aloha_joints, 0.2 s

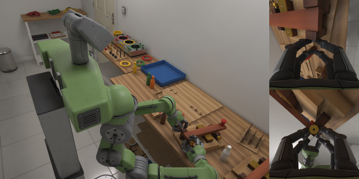R joints 38 -12 43 71 116 -124 -174, 513 -232 103, 49 81 -31, -71 17 -68, 26, tips 19 -21 147, 18 21 146, -18 21 146, -18 -21 147. L joints -39 -6 69 49 18 -99 54, 551 -117 93, 50 -13 -86, -83 20 -51, 8, tips 18 12 145, 18 -12 145, -18 -6 145, -18 4 145. Torso joints 710. Base. Camera -140 -634 961, 44 67 -59, 85 -52 4
[-0.685, -0.106, 1.198, 0.847, 0.316, -1.736, 0.951, 0.06, 0.018, 0.012, 0.145, 0.018, -0.012, 0.145, -0.018, -0.006, 0.145, -0.018, 0.004, 0.145, 0.657, -0.206, 0.749, 1.232, 2.028, -2.159, -3.030, 0.21, 0.019, -0.021, 0.147, 0.018, 0.021, 0.146, -0.018, 0.021, 0.146, -0.018, -0.021, 0.147, 0.710, 0.000, 0.000, 0.000]

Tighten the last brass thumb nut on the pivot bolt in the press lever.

[-0.685, -0.116, 1.238, 0.815, 0.314, -1.734, 0.950, 0.00, 0.018, -0.003, 0.138, 0.018, 0.010, 0.135, -0.018, 0.016, 0.133, -0.018, -0.017, 0.133, 0.656, -0.192, 0.717, 1.279, 2.034, -2.168, -2.995, 0.06, 0.019, -0.018, 0.147, 0.018, 0.018, 0.147, -0.018, 0.017, 0.146, -0.018, -0.016, 0.147, 0.705, 0.000, 0.000, 0.000]
